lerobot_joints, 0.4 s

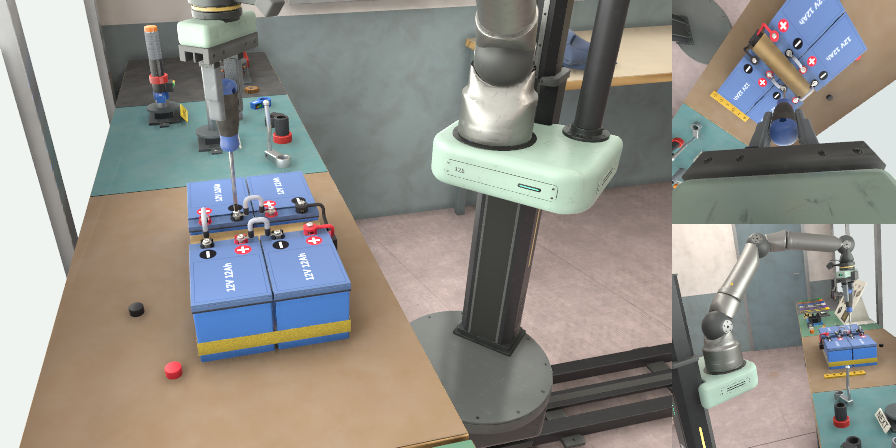R joints -15 41 -58 79 -146 -79 -142, 581 -190 1048, 1 0 -100, 99 16 0, 31. Torso joints 484. Camera 1133 392 1312, -70 -51 -50, -58 81 -1
{"j1.pos": -15.3, "j2.pos": 40.7, "j3.pos": -58.0, "j4.pos": 78.8, "j5.pos": -145.7, "j6.pos": -78.6, "j7.pos": -141.7, "grip.pos": 29, "t1.pos": 484.2}

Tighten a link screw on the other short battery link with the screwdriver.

{"j1.pos": -18.8, "j2.pos": 46.4, "j3.pos": -68.0, "j4.pos": 78.6, "j5.pos": -137.3, "j6.pos": -82.5, "j7.pos": -98.0, "grip.pos": 1, "t1.pos": 484.2}
